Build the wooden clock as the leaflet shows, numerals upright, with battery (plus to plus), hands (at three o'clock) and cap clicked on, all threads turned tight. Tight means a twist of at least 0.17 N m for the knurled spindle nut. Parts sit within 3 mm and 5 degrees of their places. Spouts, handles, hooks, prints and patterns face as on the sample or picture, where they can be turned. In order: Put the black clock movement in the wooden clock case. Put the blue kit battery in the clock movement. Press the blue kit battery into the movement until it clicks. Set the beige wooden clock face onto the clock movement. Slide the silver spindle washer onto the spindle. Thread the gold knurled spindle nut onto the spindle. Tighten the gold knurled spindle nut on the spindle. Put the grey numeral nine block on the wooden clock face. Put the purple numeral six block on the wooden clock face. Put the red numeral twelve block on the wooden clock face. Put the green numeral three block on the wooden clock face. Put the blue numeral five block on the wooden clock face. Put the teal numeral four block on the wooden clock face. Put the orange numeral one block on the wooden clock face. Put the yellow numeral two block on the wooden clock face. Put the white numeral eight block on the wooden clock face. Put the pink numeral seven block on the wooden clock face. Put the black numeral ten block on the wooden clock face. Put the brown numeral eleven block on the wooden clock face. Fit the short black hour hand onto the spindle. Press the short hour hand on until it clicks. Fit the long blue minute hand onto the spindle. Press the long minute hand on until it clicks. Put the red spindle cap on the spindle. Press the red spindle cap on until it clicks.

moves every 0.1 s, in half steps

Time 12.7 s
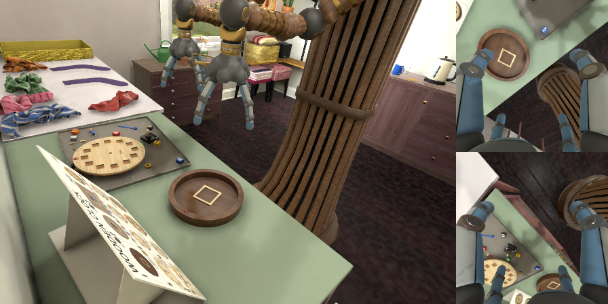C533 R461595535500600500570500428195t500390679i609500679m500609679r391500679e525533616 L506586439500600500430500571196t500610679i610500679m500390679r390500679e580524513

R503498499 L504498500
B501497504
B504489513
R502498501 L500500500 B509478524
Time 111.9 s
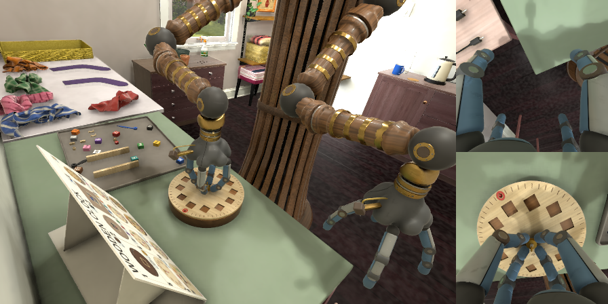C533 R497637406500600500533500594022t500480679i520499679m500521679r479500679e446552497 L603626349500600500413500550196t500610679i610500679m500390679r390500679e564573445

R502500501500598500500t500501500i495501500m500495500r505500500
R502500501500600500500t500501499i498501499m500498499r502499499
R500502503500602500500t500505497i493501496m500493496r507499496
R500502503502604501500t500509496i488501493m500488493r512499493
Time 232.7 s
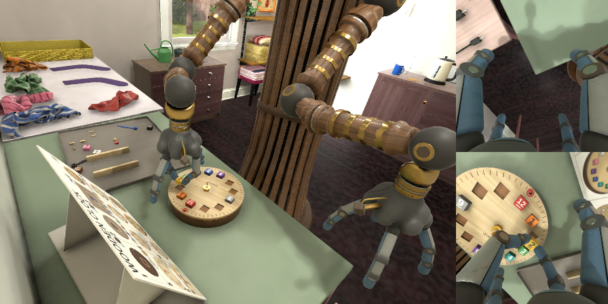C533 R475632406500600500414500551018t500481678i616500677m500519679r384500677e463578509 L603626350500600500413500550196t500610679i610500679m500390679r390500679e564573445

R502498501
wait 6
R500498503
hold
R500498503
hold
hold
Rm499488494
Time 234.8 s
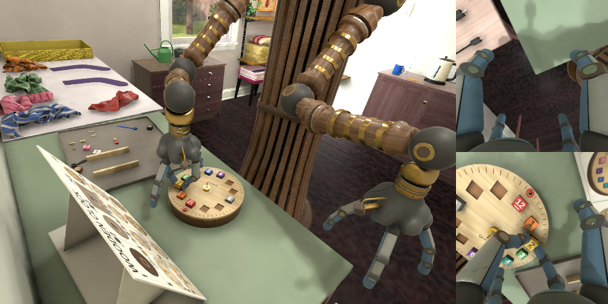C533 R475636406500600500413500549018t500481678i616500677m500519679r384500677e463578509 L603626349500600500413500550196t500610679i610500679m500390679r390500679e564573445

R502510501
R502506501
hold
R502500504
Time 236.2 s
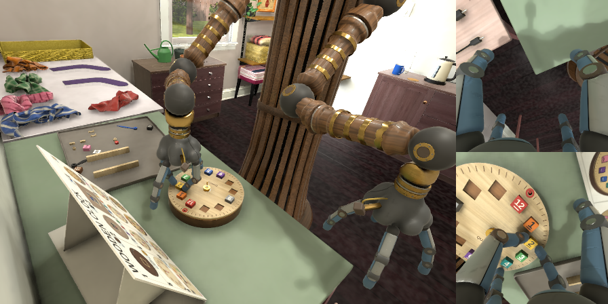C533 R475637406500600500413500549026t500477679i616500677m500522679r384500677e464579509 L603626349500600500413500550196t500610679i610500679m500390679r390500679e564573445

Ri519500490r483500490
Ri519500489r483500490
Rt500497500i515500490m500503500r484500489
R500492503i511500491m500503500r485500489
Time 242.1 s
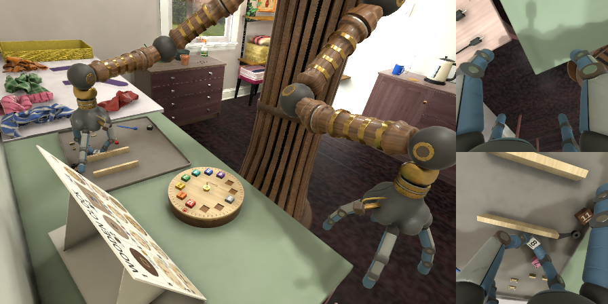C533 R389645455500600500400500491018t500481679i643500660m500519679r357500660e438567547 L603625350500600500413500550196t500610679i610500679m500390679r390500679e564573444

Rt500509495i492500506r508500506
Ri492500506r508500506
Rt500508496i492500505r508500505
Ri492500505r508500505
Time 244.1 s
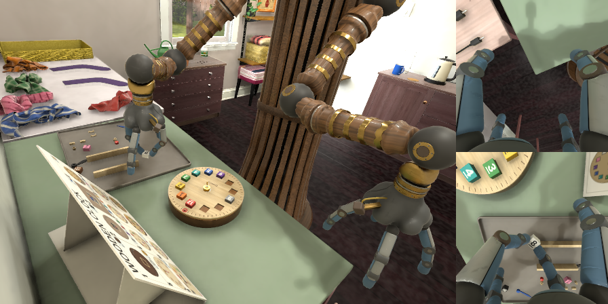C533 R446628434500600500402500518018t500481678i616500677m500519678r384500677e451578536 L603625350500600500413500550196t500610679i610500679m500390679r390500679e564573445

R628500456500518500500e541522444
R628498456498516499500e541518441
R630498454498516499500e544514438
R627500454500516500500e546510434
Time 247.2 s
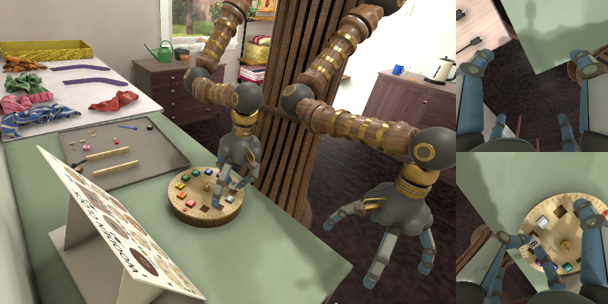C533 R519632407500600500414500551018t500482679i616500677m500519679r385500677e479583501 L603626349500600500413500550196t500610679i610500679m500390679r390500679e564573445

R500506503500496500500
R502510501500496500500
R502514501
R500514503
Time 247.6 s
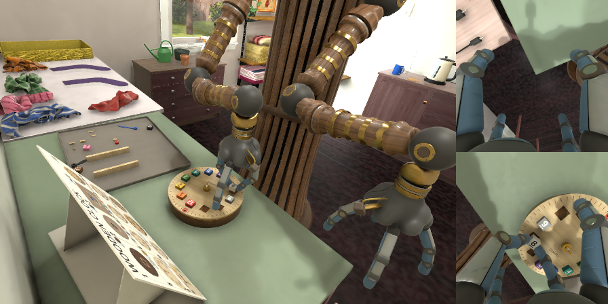C533 R519634407500600500413500548018t500482679i616500677m500519679r385500677e479584501 L603626349500600500413500550196t500610679i610500679m500390679r390500679e564573445

R500512503
R499510502
R499506502
hold
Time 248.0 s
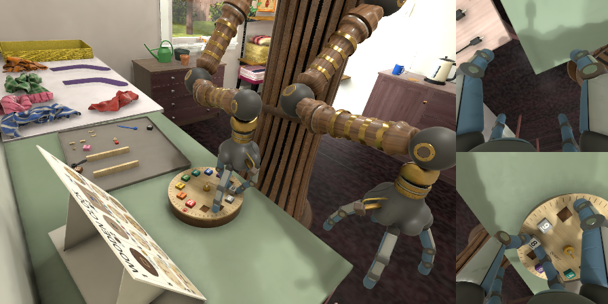C533 R519637407500600500413500548018t500482679i616500677m500519679r385500677e480585502 L603626349500600500413500550196t500610679i610500679m500390679r390500679e564573445

hold
R500502503t500504498m500494498
Rt500499500m500499500
Rm500501500
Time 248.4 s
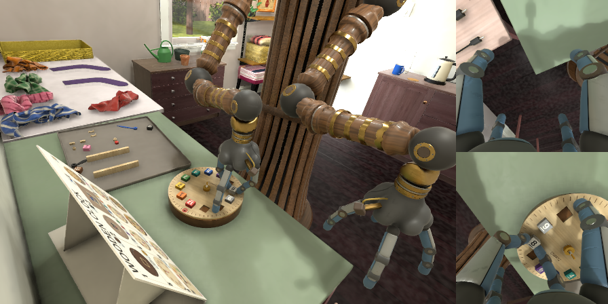C533 R519637407500600500413500549019t500481679i616500677m500520679r385500677e480585502 L603626349500600500413500550196t500610679i610500679m500390679r390500679e564573445

Rt500499500m500502500
R499498502t500498500m500503500
R499494502t500497500i502500499m500503500r498500499
Rt500496500m500503500
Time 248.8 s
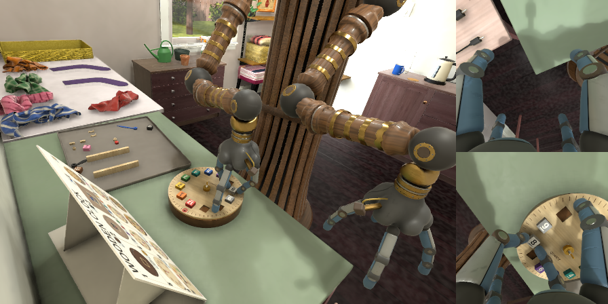C533 R519636407500600500413500549025t500478679i616500677m500523679r384500677e480585502 L603626349500600500413500550196t500610679i610500679m500390679r390500679e564573445

Ri512500494r487500494
Ri517500491r480500489
Ri517500490
Rt500498500i516500489m500502500r484500489
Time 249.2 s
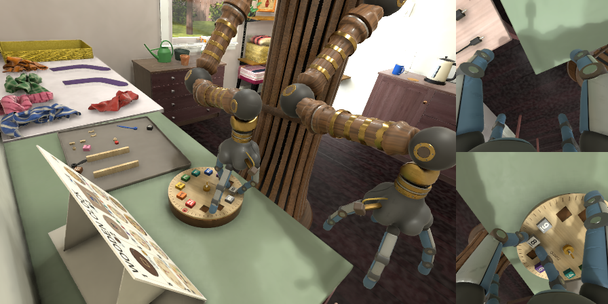C533 R519636407500600500413500549029t500476679i633500667m500524679r366500667e480585502 L603626349500600500413500550196t500610679i610500679m500390679r390500679e564573445

R500492503t500492500i513500490m500508500r488500491
R495482504500498500500t500487500i510500492m500513500r491500493
R476470512500492500500t500484500m500516500r495500496e477488500
R453462522500486500500m500512500e463488512
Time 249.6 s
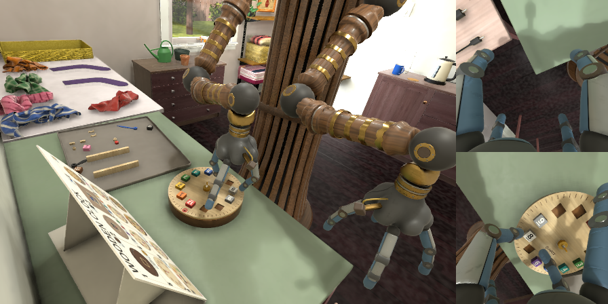C533 R515632408500600500411500545057t500461679i646500658m500538679r354500658e478584502 L603626349500600500413500550196t500610679i610500679m500390679r390500679e564573445

R423472531500478500500e454492533
R397486541501472498500e446494549
R380494546501468498500e442492559
R375498550502466501500e442488561
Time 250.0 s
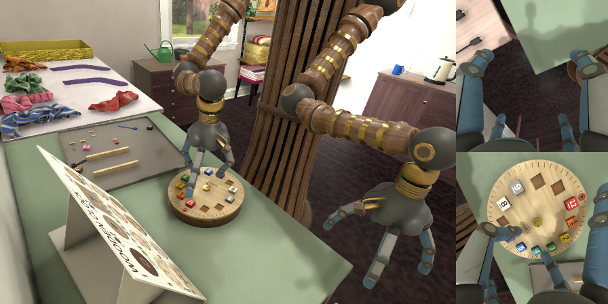C533 R491629417500600499403500523065t500457679i646500658m500542679r355500658e466583514 L603626349500600500413500550196t500610679i610500679m500390679r390500679e564573444

R375498550502464501500e440484560
R375498550502464501500e442478559
R375498550502466501500e443474557
R375498550501466498500e445470554
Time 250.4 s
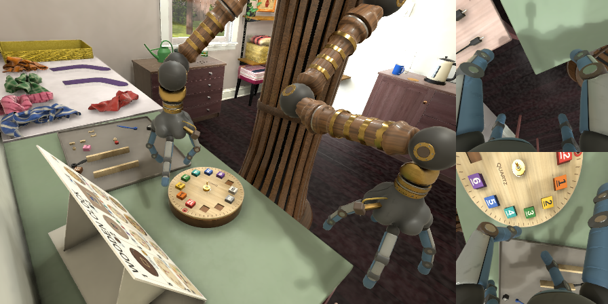C533 R463629428500600500400500495065t500457679i646500658m500542679r355500658e454579529 L603626350500600500413500550196t500610679i610500679m500390679r390500679e564573444

R376500548501466498500e448466551
R375498547502466501500e450462547
R375498550500466503500e453460544
R376498548500466500500e457460542
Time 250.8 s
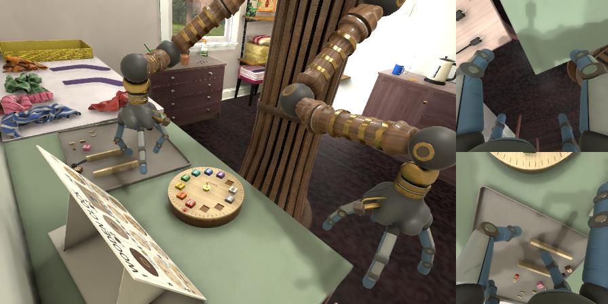C533 R435629439500600500405500469065t500457679i646500658m500542679r355500658e443571542 L603625350500600500413500550196t500610679i610500679m500390679r390500679e564573444

R378496549500464500500e459458536
R378498549502464501500e461456533
R378504549500466503500e465456526
R378508547499466502500e468458521
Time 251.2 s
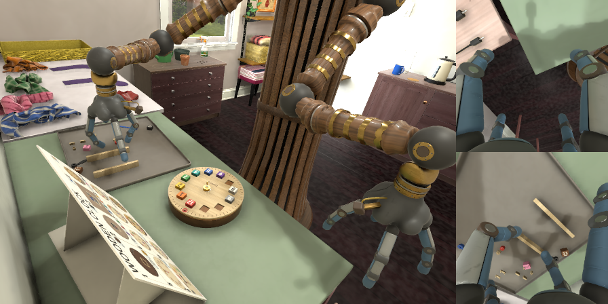C533 R407630450500600500417500444065t500457679i646500658m500542679r355500658e434562550 L603625350500600500413500550196t500610679i610500679m500390679r390500679e564573444

R378516547499466502500e473462512
R382522547499466502500e478468503
R397522541499472502500e481472495
R419520533500478503500e486478489
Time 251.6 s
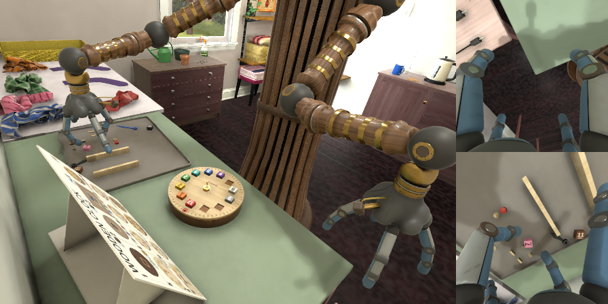C533 R381635460501600500433500426065t500457679i646500658m500542679r355500658e429554553 L603625350500600500413500550196t500610679i610500679m500390679r390500679e564573444

R451512520500486503500e493486487
R480504510500492503500
R495498504
hold
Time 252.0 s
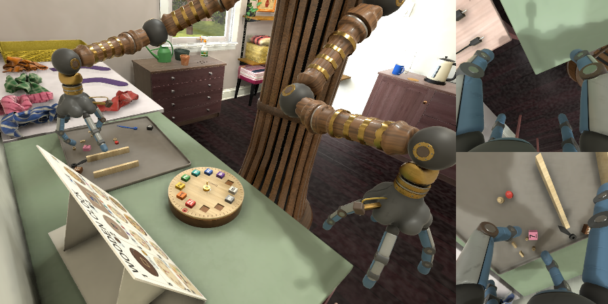C533 R376637462500600500438500422065t500457679i646500658m500542679r355500658e428552552 L603625350500600500413500550196t500610679i610500679m500390679r390500679e564573444

hold
hold
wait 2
R506496499
R507496498
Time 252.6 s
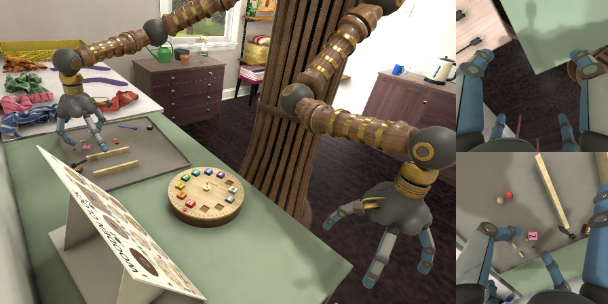C533 R376637462500600500437500422065t500457679i646500658m500542679r355500658e428552552 L603625350500600500413500550196t500610679i610500679m500390679r390500679e564573444

hold
hold
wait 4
R504502501500498500500t500505500m500495500
R503508500500496500500
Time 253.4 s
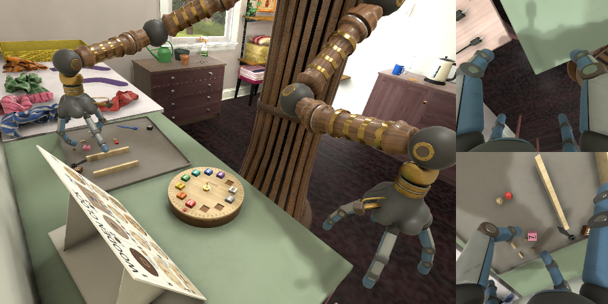C533 R377637461500600500438500421061t500460679i646500658m500540679r355500658e428552552 L603625350500600500413500550196t500610679i610500679m500390679r390500679e564573444

R503518500500496500500t500505500m500495500
R502524501t500505500m500495500
R503524500t500505500m500495500
R504522501t500505500m500495500
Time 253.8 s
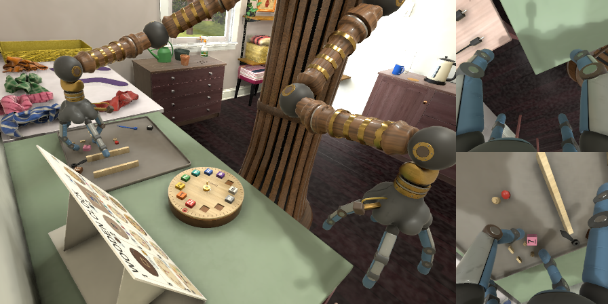C533 R376643461500600500439500421048t500466679i646500658m500534679r355500658e429554550 L603625350500600500413500550196t500610679i610500679m500390679r390500679e564573444

R503516502t500505500m500495500
R502510501t500505500m500495500
Rt500505500m500495500
Rt500505500m500494500
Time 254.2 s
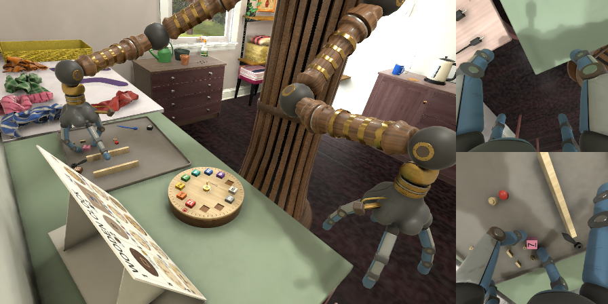C533 R377645461500600500439500421036t500472679i646500658m500529679r355500658e430555549 L603625350500600500413500550196t500610679i610500679m500390679r390500679e564573444

Rt500505500m500494500
Rt500505500m500494500
Rt500505500m500494500
Rt500502499m500496498
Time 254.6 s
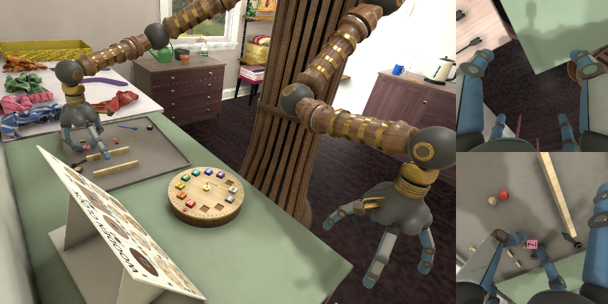C533 R376645461500600500439500421029t500476680i646500658m500525680r355500658e430555549 L603625350500600500413500550196t500610679i610500679m500390679r390500679e564573444

Rt500505497i498500502m500492495r502500502
R504494501t500508495i493500506m500487493r506500505
R506484499500498500500i491500508r510500508
R518464496500492500500t500509496i491500507r509500507
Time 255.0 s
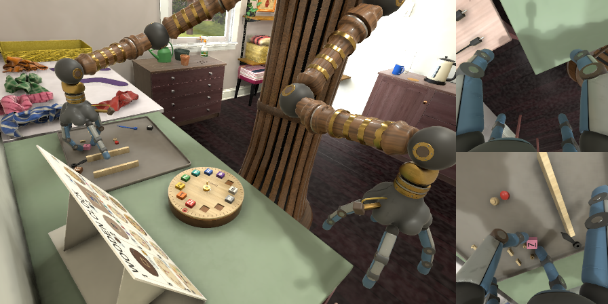C533 R377643461500600500440500420027t500477679i639500664m500524679r362500664e430555550 L603625350500600500413500550196t500610679i610500679m500390679r390500679e564573444

R536446490500482500500i491500507r508500506e490484510
R566434480500468500500i493500505r508500506e488480516
R595430473500454500500m500487494r508500505e489482511
R614442465500444500500e492486501
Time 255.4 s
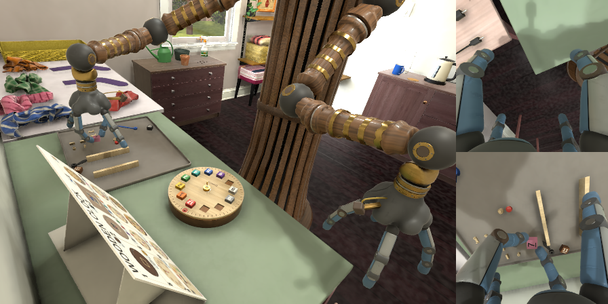C533 R393629456499600500465499406027t500477679i630500671m500524679r372500671e427552555 L603625350500600500413500550196t500610679i610500679m500390679r390500679e564573444

R626460462500436497500i499500501r504500502e494490488
R630478460501434496500i498500501r505500503e498496476
R630492460501436498500i499500501r506500503e499498466
R630498460501436498500e499498459
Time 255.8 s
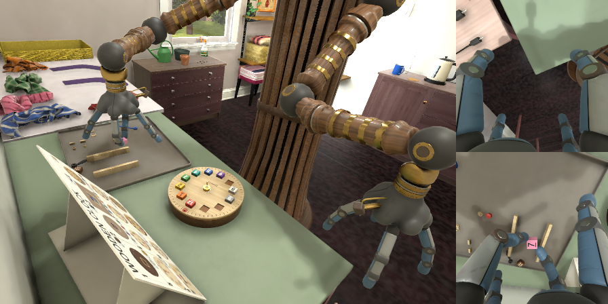C533 R421625447499600500515500401027t500477679i626500673m500524679r378500674e427551552 L603626350500600500413500550196t500610679i610500679m500390679r390500679e564573444

R630498460501434498500e500498452
R630498460500434497500r504500502e501496443
R629498461500436497500e504494437
R629498461501436498500e507494429
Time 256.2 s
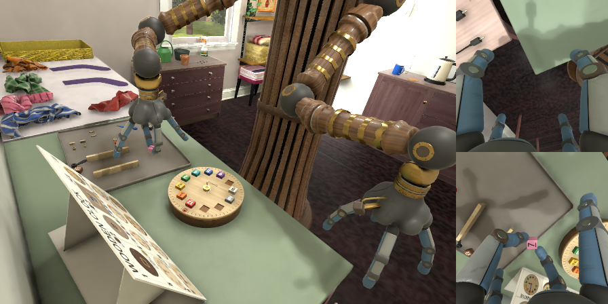C533 R450625438500600500561500421027t500477679i627500672m500524679r382500676e427549541 L603625350500600500413500550196t500610679i610500679m500390679r390500679e564573444

R629498461500436500500e510494422
R628498460498438499500e514492417
R628500460500438497500e519492411
R629504461501436498500e527492404
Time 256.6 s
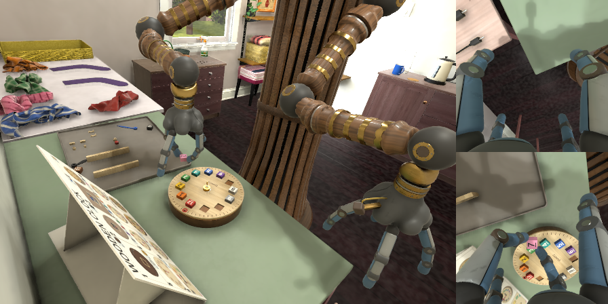C533 R478626429500600500592500460027t500477679i627500672m500524679r382500677e430547523 L603626350500600500413500550196t500610679i610500679m500390679r390500679e564573445

R628508463500436500500e535494403
R626512462498438499500e542496404
R622518463498440499500e548498406
R606518468498446499500e548498418
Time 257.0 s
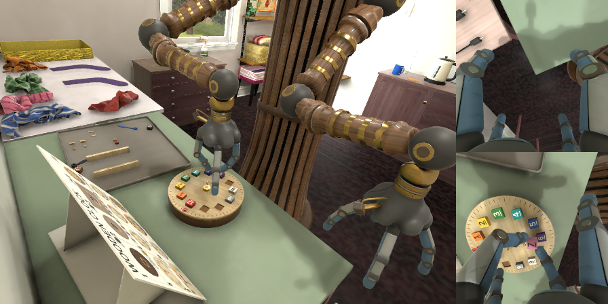C533 R506629420499600501600501507027t500477679i627500672m500524679r382500677e439546501 L603626349500600500413500550196t500610679i610500679m500390679r390500679e564573445

R584514474498458499500e544500438
R551508487498474499500e528502464
R524504496498488499500e512502484
R508500499e504500495
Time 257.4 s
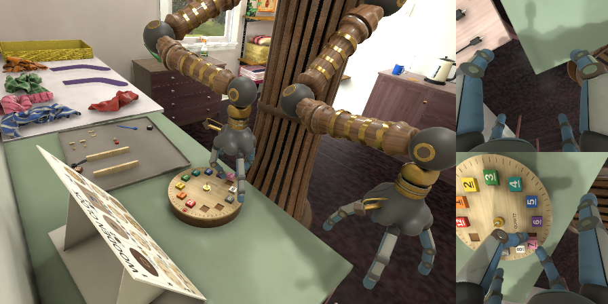C533 R516631417500600500597500525027t500477679i627500672m500524679r382500677e445546491 L603626349500600500413500550196t500610679i610500679m500390679r390500679e564573445

hold
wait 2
R500498503
hold
R498500503
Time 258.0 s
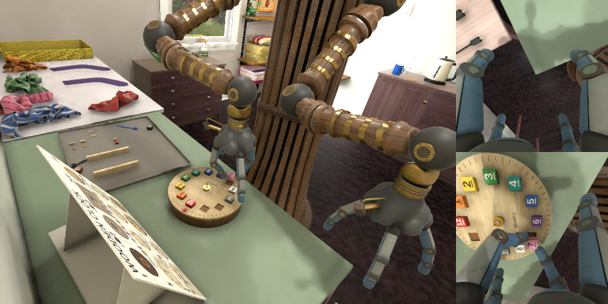C533 R516631417500600500597500525027t500477679i627500672m500524679r382500677e445546491 L603626349500600500413500550196t500610679i610500679m500390679r390500679e564573445

R498500503
hold
R500498503
hold
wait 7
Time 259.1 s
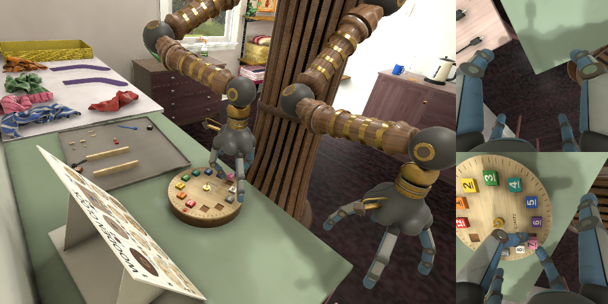C533 R515631417500600500597500524027t500477679i627500672m500524679r382500677e445546492 L603626349500600500413500550196t500610679i610500679m500390679r390500679e564573445

R502502501
R502506501
R500510503
R500514503500498500500
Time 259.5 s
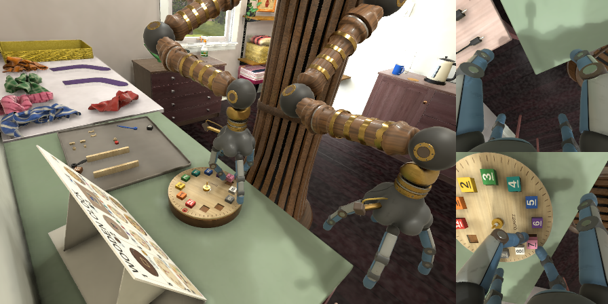C533 R515633417500600500597500525027t500477679i627500672m500524679r382500677e445546492 L603626349500600500413500550196t500610679i610500679m500390679r390500679e564573445

R502516501
R502514501
R502510501
R502506501
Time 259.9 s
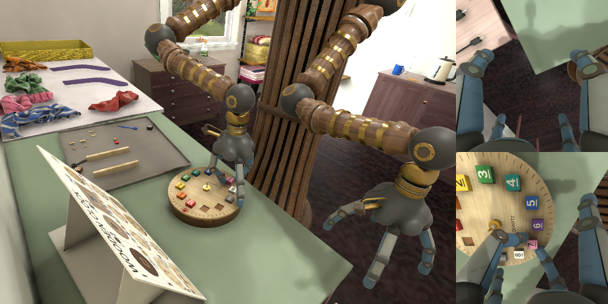C533 R516637417500600500597500525027t500477679i627500672m500524679r382500677e446548492 L603626349500600500413500550196t500610679i610500679m500390679r390500679e564573445

hold
R500500503
hold
hold
Rt500507497m500491496r501500500
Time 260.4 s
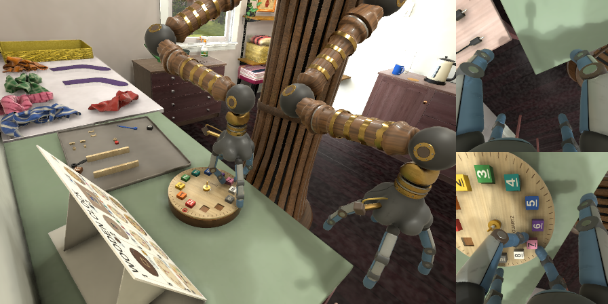C533 R515637417500600500597500525027t500477679i627500672m500524679r382500677e446548492 L603626349500600500413500550196t500610679i610500679m500390679r390500679e564573445

R502500501t500502499i501500500m500497499
Rt500499500m500501500r499500500
Rt500499500m500501500r499500500
R500498503t500498500i500500501m500502500
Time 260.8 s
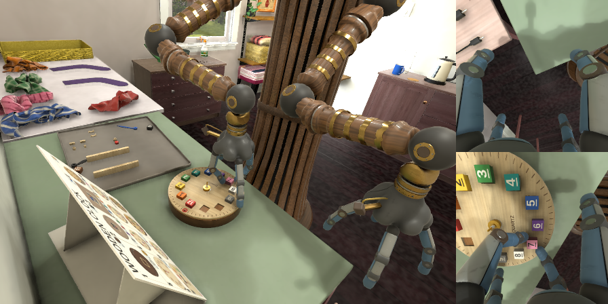C533 R516637417500600500597500525029t500476679i627500672m500525679r382500677e446548492 L603626349500600500413500550196t500610679i610500679m500390679r390500679e564573445

R500496503t500497500i500500501m500503500
Rt500496500i499500501m500504500
Ri504500497m500503500r494500497
Ri512500492m500501500r484500491
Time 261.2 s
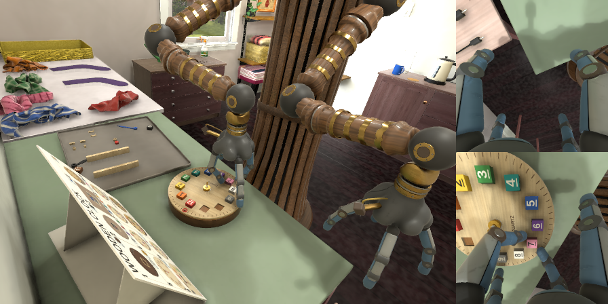C533 R516636417500600500597500525037t500472679i627500672m500529679r381500676e446548492 L603626349500600500413500550196t500610679i610500679m500390679r390500679e564573445

Rr483500490
R502496501t500498500i511500492m500502500r486500490
R500492503t500493500i509500492m500507500r490500492
R496484505500502500500t500491500i507500493m500509500r490500492
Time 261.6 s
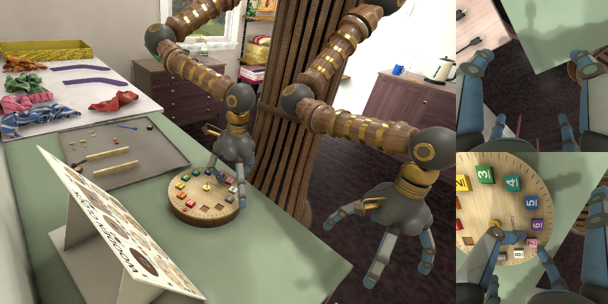C533 R516636417500600500597500525042t500469679i640500663m500531679r363500665e446548492 L603626349500600500413500550196t500610679i610500679m500390679r390500679e564573445

R484468518500510500500r491500493
R469454534500520500500i503500497
R447456558500532500500i506500495
R427468580500542500500e446500592
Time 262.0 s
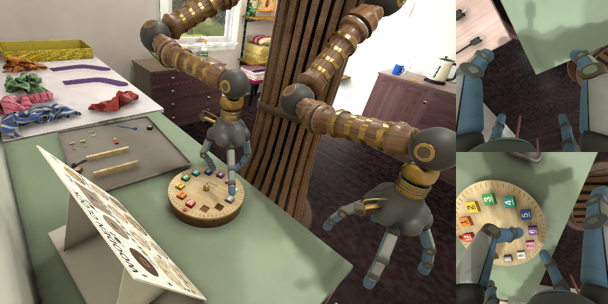C533 R508627424500600500599500510056t500462679i639500663m500538679r354500658e439547502 L603626349500600500413500550196t500610679i610500679m500390679r390500679e564573445

R416484592501550498500e446504612
R409494597503554500500
R408500598503554500500
R409500597502554501500i501500499
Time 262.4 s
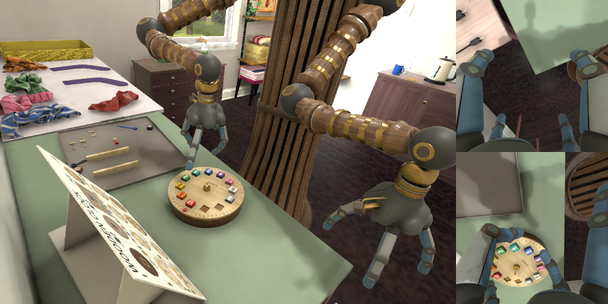C533 R489625445501600499595499470056t500462679i645500658m500538679r354500658e428549530 L603625350500600500413500550196t500610679i610500679m500390679r390500679e564573444

R411502598502554501500
R411500598503554500500
R411500598503554500500
R409500597503554502500
